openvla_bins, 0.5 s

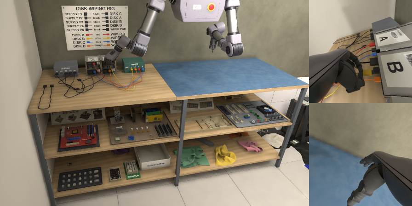R 476 -445 2017, -3 88 48, 9 -47 88, 96, tips 15 -12 123, 26 105 124, 5 106 125, -16 106 122, -40 102 103. L -343 -285 1866, -14 76 63, 78 -31 55, 0, tips 16 -39 108, 21 -50 110, 5 -45 65, -12 -42 58, -27 -39 53. Base. Camera 736, 3 -88 -47

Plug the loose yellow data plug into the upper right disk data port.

128 128 128 128 128 128 255 128 128 128 128 128 128 128 128 128 128 128 128 128 128 128 125 121 140 128 128 128 0 128 128 128 128 128 128 128 128 128 128 128 128 128 128 128 128 128 128
